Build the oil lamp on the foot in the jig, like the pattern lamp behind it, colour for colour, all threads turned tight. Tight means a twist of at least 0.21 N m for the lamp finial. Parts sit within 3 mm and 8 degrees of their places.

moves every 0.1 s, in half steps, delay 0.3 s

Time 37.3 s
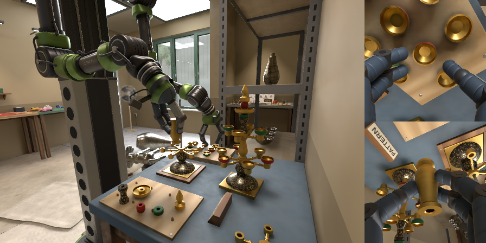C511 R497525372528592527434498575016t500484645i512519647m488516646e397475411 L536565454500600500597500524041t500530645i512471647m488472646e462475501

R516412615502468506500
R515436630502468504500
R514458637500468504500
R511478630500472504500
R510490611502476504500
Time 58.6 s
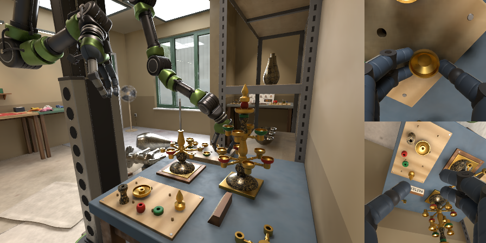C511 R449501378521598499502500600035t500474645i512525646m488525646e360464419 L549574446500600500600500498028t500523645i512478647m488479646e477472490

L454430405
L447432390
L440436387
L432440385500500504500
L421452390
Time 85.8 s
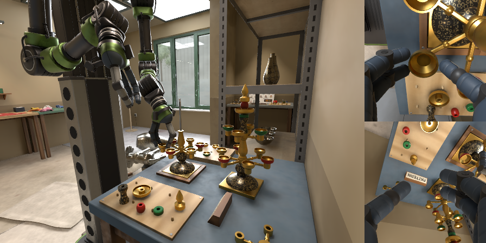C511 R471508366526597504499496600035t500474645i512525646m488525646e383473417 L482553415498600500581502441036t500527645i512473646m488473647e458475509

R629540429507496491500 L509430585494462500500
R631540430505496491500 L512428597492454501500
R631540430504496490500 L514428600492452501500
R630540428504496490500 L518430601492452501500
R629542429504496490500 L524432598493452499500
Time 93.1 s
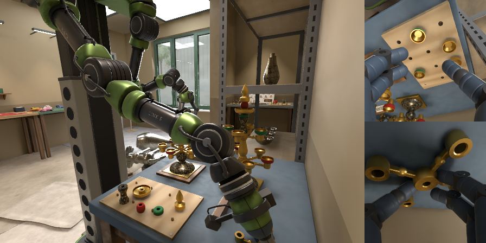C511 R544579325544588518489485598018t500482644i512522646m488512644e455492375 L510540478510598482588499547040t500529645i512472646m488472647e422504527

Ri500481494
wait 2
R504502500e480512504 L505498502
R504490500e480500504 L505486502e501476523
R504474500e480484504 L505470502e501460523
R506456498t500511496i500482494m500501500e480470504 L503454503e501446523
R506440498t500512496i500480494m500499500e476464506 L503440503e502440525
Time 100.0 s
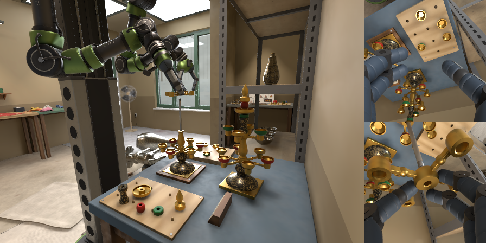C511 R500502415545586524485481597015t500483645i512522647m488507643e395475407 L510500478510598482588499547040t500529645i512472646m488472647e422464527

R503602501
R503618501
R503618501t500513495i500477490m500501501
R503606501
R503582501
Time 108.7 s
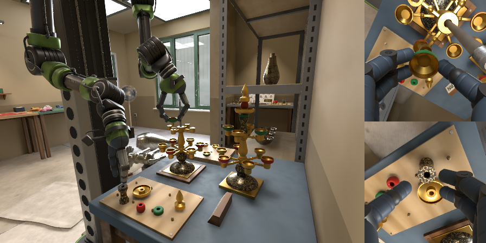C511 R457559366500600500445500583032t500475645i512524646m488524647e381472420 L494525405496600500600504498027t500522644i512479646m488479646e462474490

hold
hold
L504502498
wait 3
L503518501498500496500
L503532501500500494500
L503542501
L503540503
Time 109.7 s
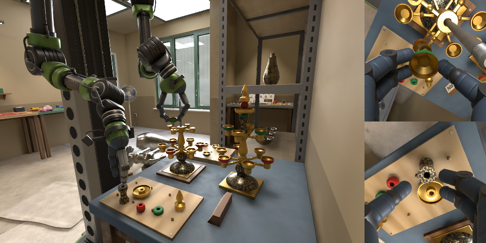C511 R457559366500600500445500583032t500475645i512524646m488524647e381472420 L494525405497600500600503498027t500522644i512479646m488479646e462474490

L503530501
hold
hold
hold
hold
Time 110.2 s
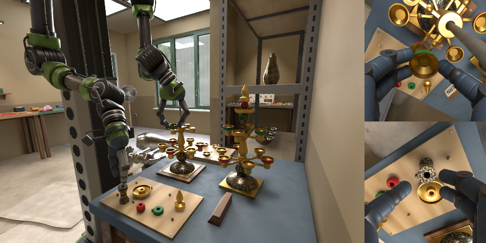C511 R457559366500600500445500583032t500475645i512524646m488524647e381472420 L494532405499600500600501498027t500522644i512479646m488479646e462474490

L504502500t500494499i500505499m500505499
Lt500501500i500501500m500501500
L504500500t500502500i500498500m500498500
Lt500503500i500497500m500497500
L504500500t500503500i500496500m500496500
L503494501m500496500
L503472501t500502500i500497500
L511452500t500502500i500497500m500497500
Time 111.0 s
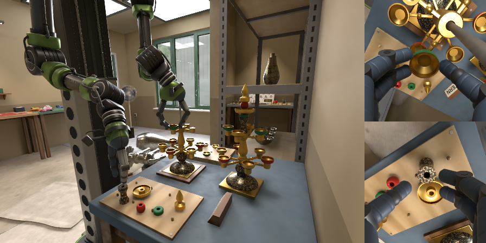C511 R457559366500600500445500583032t500475645i512524646m488524647e381472420 L494532405499600500600501498032t500525645i512476646m488476646e462474490

L546456491
L590474482t500502500
L626490474500500500500
L645498474
L649502488
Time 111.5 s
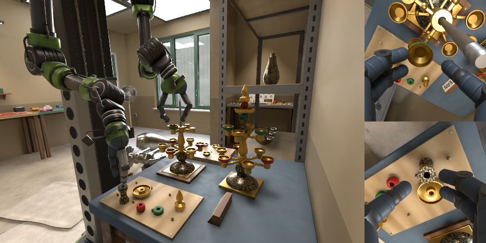C511 R457559366500600500445500583032t500475645i512524646m488524647e381472420 L497525404499600500600501498039t500528645i512472646m488472646e462474490

L644502512
L622502553
L593504593
L559512625
L532524638499502498500
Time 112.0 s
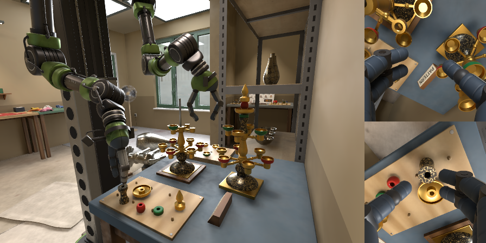C511 R457559365500600500445500583032t500475645i512524646m488524647e381472420 L524524402499600500600501498041t500530645i512472646m488472646e470471480

L514550631
L502578618
L494606594
L489626572
L486640554
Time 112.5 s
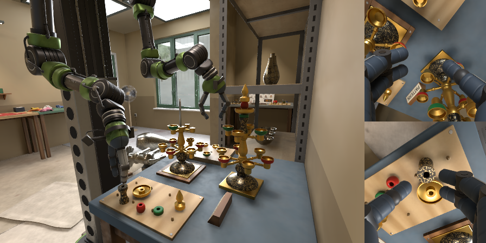C511 R457559366500600500445500583032t500475645i512524646m488524647e381472420 L533528425500600499600500497041t500530645i512472646m488472646e467474493

L485642543
L485630537
L488610529
L493574520
hold
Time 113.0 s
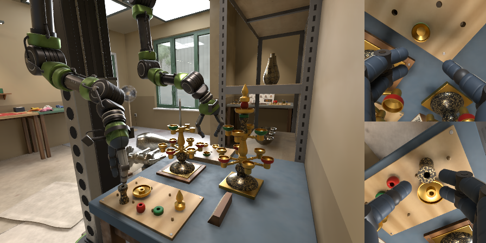C511 R457559366500600500445500583032t500475645i512524646m488524647e381472420 L531553438500600500600500497041t500530645i512472646m488472646e461475501

L500518504
hold
hold
hold
L503524501
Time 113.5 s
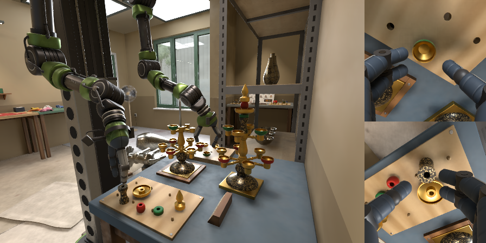C511 R457559366500600500445500583032t500475645i512524646m488524647e381472420 L529564441500600499600500497041t500530645i512472646m488472646e461475501

L503544503500498500500
L503554503
L503552501t500497500i500504500m500504500
L503538501t500489500i500511500m500511500
L503526501t500497500i500502500m500503500
Lt500499500i500502500m500502500
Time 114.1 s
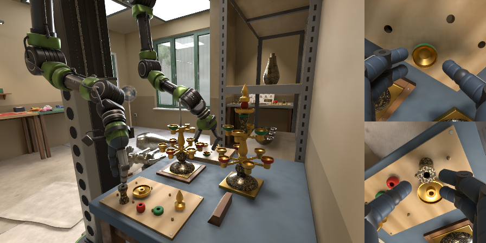C511 R457559366500600500445500583032t500475645i512524646m488524647e381472420 L529570442500600500600500498041t500530645i512472646m488472646e463475498

L503510501t500498499i500502499m500502499
Lt500492498i500507498m500507498
Lt500487496i500510497m500510497
Lm500510497
Li500509498
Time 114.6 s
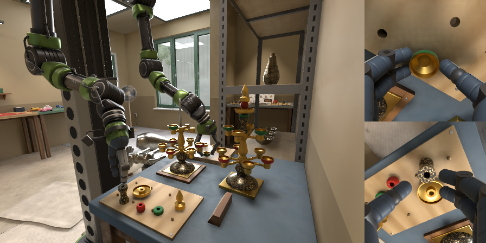C511 R457559366500600500445500583032t500475645i512524646m488524647e381472420 L529574442500600500600500498032t500525645i512476646m488476647e464475497

hold
hold
L502474499
L504442498
L504408498501502502500
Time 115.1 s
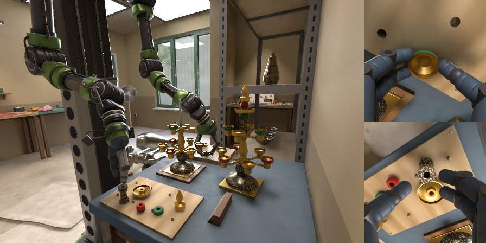C511 R457559366500600500445500583032t500475645i512524646m488524647e381472420 L529574442500600499600500498028t500523644i512478646m488478646e464475497

L503388501
L503376501501504502500
L502370499501506502500
L497370497502506504500
L490372491502506504500
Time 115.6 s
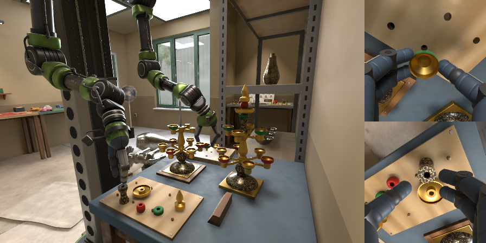C511 R457559366500600500445500583032t500475645i512524646m488524647e381472420 L529559441500600500600500497028t500523644i512478646m488478646e459475503

L469384478502506504500
L447400461502508504500
L423430445
L409458438502506504500
L412482439
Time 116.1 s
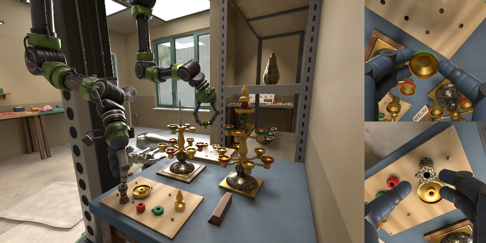C511 R457559366500600500445500583032t500475645i512524646m488524647e381472420 L527535440499600500600501494028t500523644i512478646m488478646e456475506

L426494447500504504500
L452502464
L477504481499502503500
L493504494
hold
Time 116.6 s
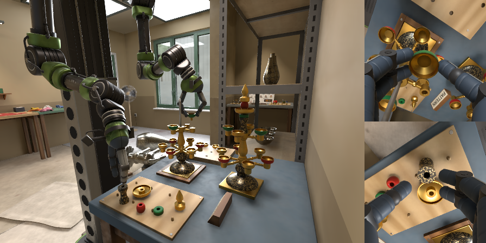C511 R457559366500600500445500583032t500475645i512524646m488524647e381472420 L510526429498600501599502490028t500523644i512478646m488478646e457475507

hold
hold
L505518502500500500500
L503530503501500497500
L504540505
L503538503
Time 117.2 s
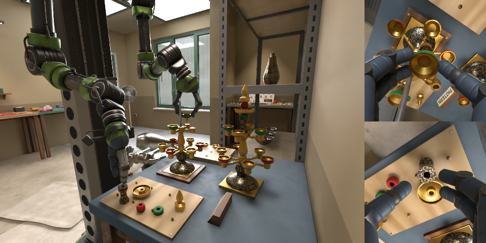C511 R457559366500600500445500583032t500475645i512524646m488524647e381472420 L507526427497600501599503489028t500523644i512478646m488478646e457475507

L503530503
hold
hold
hold
hold
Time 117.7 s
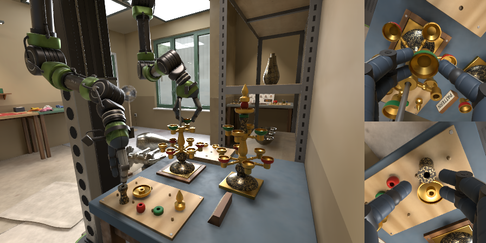C511 R457559366500600500445500583032t500475645i512524646m488524647e381472420 L507531427498600501599502490028t500523644i512478646m488478646e457475507

Lt500495499i500505499m500505499
L504502500t500499500i500501500m500501500
L504500500t500502500i500498500m500498500
Lt500503500i500497500m500497500
L504500500t500503500i500496500m500496500
L504496500
L504474500t500502500i500497500m500497500
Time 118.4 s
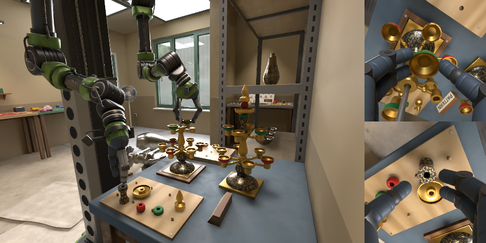C511 R457559366500600500445500583032t500475645i512524646m488524647e381472420 L507532427498600501599502489031t500524645i512477647m488477646e457475507

L507454506t500502500
L529462529500492500500
L554488556500484500500t500502501i500499500m500499500
L573522576499476498500
L580546583499472498500
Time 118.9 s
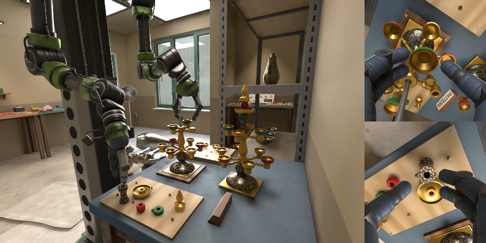C511 R457559366500600500445500583032t500475645i512524646m488524647e381472420 L507528427498600501599502490038t500528645i512473647m488472646e457475507

L580566582499470498500
L576578579501470497500
L572588574501472497500
L571592570501472497500
L569596571499472498500
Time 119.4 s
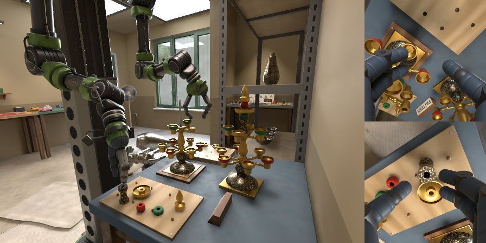C511 R457559366500600500445500583032t500475645i512524646m488524647e381472420 L519531440499600500600501504041t500530646i512472647m488472646e454475509

L568596569500472500500
L566598570500472500500
L565594568501472497500
L558584560501476497500
L547570550501480497500
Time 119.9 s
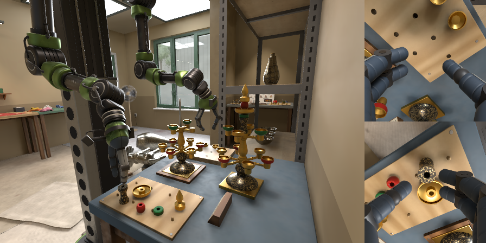C511 R457559366500600500445500583032t500475645i512524646m488524647e381472420 L533548454499600500597501524041t500530646i512472647m488472646e456475506

L531546533
L518526518
hold
L505508502500498500500
hold
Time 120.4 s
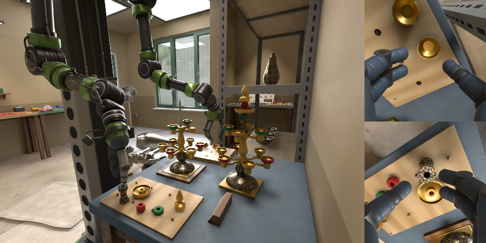C511 R457559366500600500445500583032t500475645i512524646m488524647e381472420 L543563466500600500592500539041t500530646i512472647m488472646e463475501

hold
L503524501
L503544501
L503556501
L503554501t500495500i500504500m500504500
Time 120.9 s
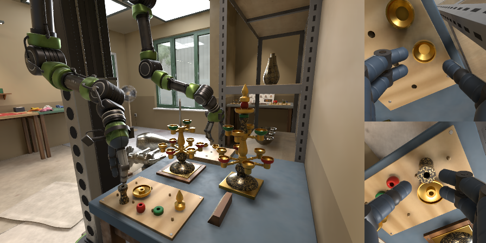C511 R457559366500600500445500583032t500475645i512524646m488524647e381472420 L544564466500600500592500540041t500530646i512472647m488472646e464475500

L503540501t500491500i500507500m500507500
L503526501t500496499i500503500m500503500
Lt500497500i500503500m500502500
L503512501i500501500m500505500
Lt500500501m500505500
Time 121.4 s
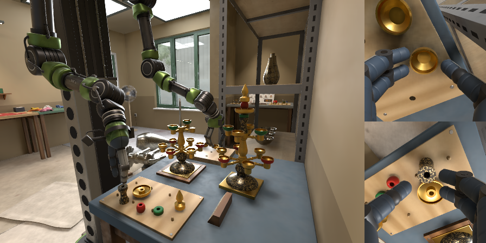C511 R457559366500600500445500583032t500475645i512524646m488524647e381472420 L544572467500600500592500540035t500526646i512474647m488474646e467474498

Lt500499500m500500501
Lt500493498i500504499m500502499
Lt500488496i500508498m500505498
Lt500486495i500510497m500509497
Li500511497
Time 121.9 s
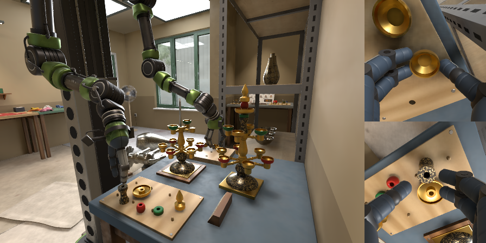C511 R457559366500600500445500583032t500475645i512524646m488524647e381472420 L544574467500600500592500540031t500525646i512476647m488478647e468474498

Li500512497m500510497
hold
hold
L503506501
Lt500493498i500508498m500507498
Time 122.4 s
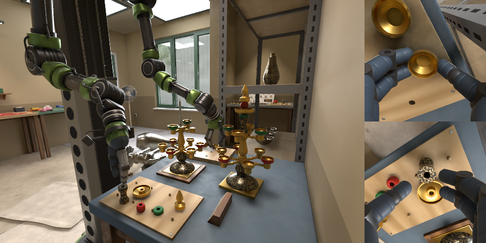C511 R457559366500600500445500583032t500475645i512524646m488524647e381472420 L544574467500600500592500540027t500521645i512477647m488478647e468474498

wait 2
L502476499t500492498
L502446495
L493426468
L482420440499500503500
L473422416t500490497i500509497m500508497
L470424406t500489497i500510497m500509497
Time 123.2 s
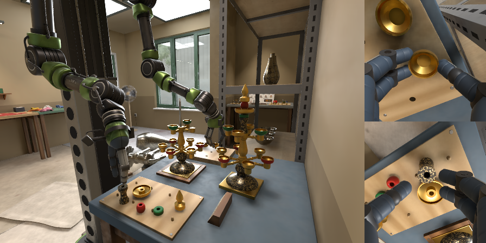C511 R457559366500600500445500583032t500475645i512524646m488524647e381472420 L544570466501600500592499540028t500522645i512477647m488478646e466474499

L469424400499500503500t500488496i500511497m500510497
L468424398
L468424398500500504500
L467424399
L468424398
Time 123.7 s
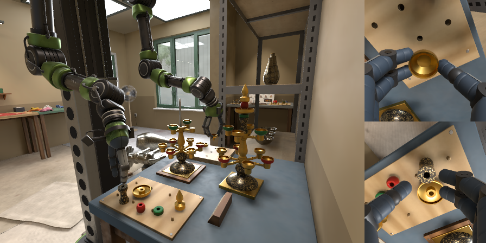C511 R457559366500600500445500583032t500475645i512524646m488524647e381472420 L539554452500600500592500540027t500522645i512478646m488478646e463475499

L467424399499500503500
L460428400
L448434402497500503500
L433444407
L421454416
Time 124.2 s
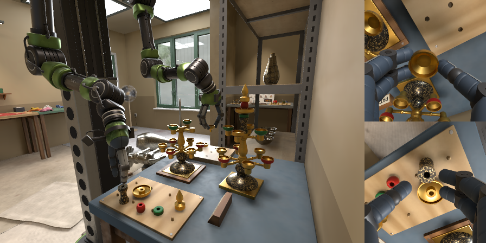C511 R457559366500600500445500583032t500475645i512524646m488524647e381472420 L532538431499600500591501540027t500522645i512478647m488478646e467474493

L419470432499500503500
L429484449
L452494468
hold
hold
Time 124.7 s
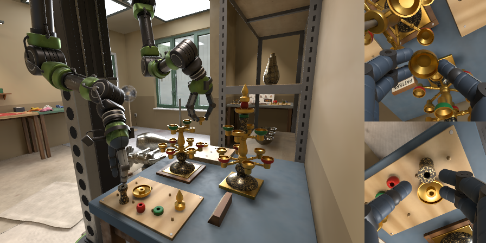C511 R457559366500600500445500583032t500475645i512524646m488524647e381472420 L518527413498600499591502540027t500522645i512478647m488478646e468473485

hold
L503504501501500502500
hold
L503504501501500502500
L502512499503500503500
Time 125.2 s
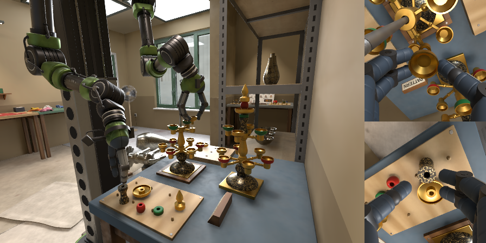C511 R457559366500600500445500583032t500475645i512524646m488524647e381472420 L512526409497600499591503540027t500522645i512478647m488478646e467472484

L502522499508500503500
L502528499
L504530498
L504530500
L503528501
L503522501
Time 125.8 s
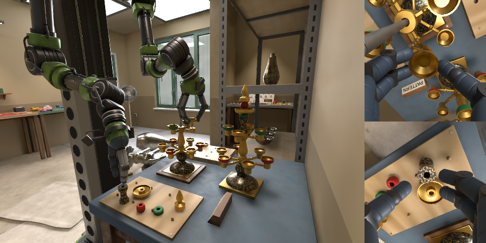C511 R457559366500600500445500583032t500475645i512524646m488524647e381472420 L511528409496600502591503540027t500522645i512478647m488478646e468472482

hold
hold
hold
hold
L503502501t500494499i500506499m500505499
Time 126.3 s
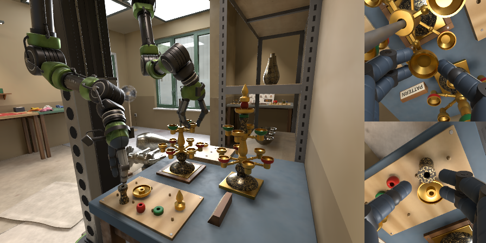C511 R457559366500600500445500583032t500475645i512524646m488524647e381472420 L511532409496600502591503540027t500522645i512478647m488478646e468472481

Lt500501500i500501500m500501500
L503500501t500502500i500499500m500499500
Lt500502500i500497500m500497500
L504500500t500503500i500496500m500496500
L504496500t500504500i500495500m500495500
L504474500t500504500
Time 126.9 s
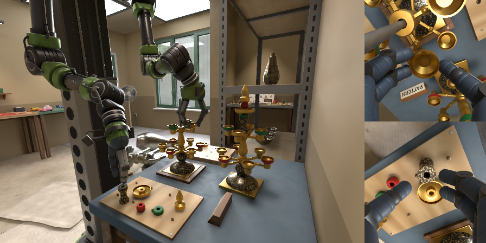C511 R457559366500600500445500583032t500475645i512524646m488524647e381472420 L511532409496600502591503540030t500524645i512477647m488477646e468472481

L509452505t500503500
L529456533
L554474566500498500500m500499500
L572496594499496498500
L578510608
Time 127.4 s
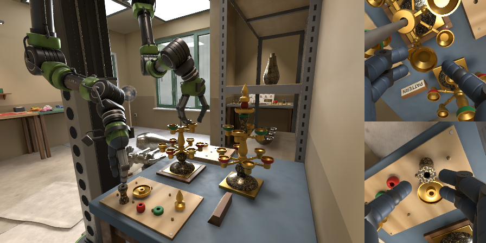C511 R457559366500600500445500583032t500475645i512524646m488524647e381472420 L512527410496600502591503540040t500529645i512471647m488472646e468472482

L572526615499496498500
L562542617499496498500
L547562617501496497500
L534576614500496496500
L522588610500496496500
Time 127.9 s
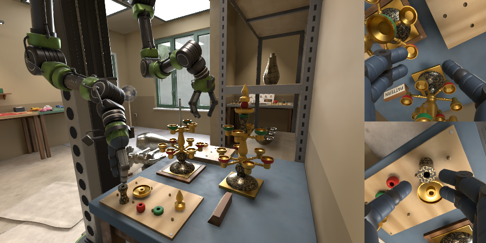C511 R457559366500600500445500583032t500475645i512524646m488524647e381472420 L525527428496600501591503542041t500529645i512471647m488472646e466474491

L513594605498496496500
L508598603499496498500
L505600604499496498500
L504600602499496498500
L503598601499496498500
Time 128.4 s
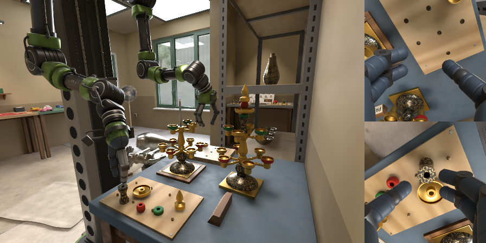C511 R457559366500600500445500583032t500475645i512524646m488524647e381472420 L530542450498600501589501545041t500529645i512471647m488471646e459475502

L505588589499496498500
L505574574
L503550549501498497500
L503528527
hold
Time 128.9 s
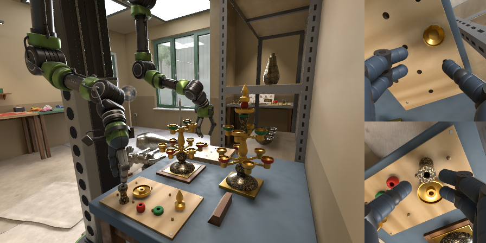C511 R457559366500600500445500583032t500475645i512524646m488524647e381472420 L531560470499600500588501547041t500529645i512471647m488471646e453475507

hold
hold
hold
L503526501
L504546500
L504556500
